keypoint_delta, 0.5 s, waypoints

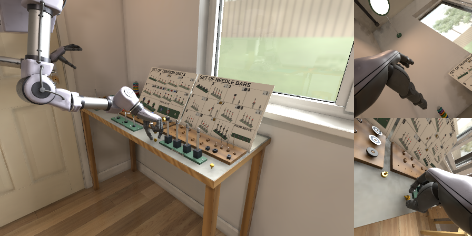R -94 409 836, 14 96 -22, 98 -10 20, 10, tips 15 29 125, 22 64 126, 5 44 74, -11 40 66, -27 38 59. L -605 104 1277, 73 37 57, -38 92 -11, 96, tips 15 12 123, 26 -105 124, 5 -106 125, -16 -106 122, -40 -102 103. Base. Camera 434, 0 35 94, 100 -1 0

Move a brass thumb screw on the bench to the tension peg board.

R503511497497499501497500500t500500500i500500500m500500500r500500500l500500500 L500500500500500500500500500t500500500i500500500m500500500
